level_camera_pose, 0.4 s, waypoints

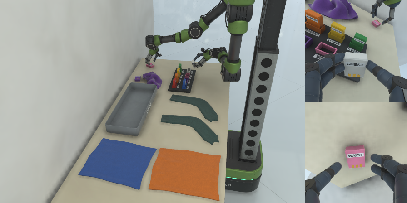R -51 1030 2143, -22 95 21, -69 0 -73, 56, tips 0 -37 146, 12 36 146, -12 36 146. L 283 975 1989, -79 59 18, 2 -27 96, 36, tips 0 26 145, 12 -28 146, -12 -28 146. Base. Camera 1080, -2 55 83, 100 4 0
R487758786478595521431500427056t500500500i500500500m500500500 L571744747421559518502473596036t500500500i500500500m500500500 B500500500

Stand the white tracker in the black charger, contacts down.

L568744748409537520516488598022t500484495i500514497m500514497
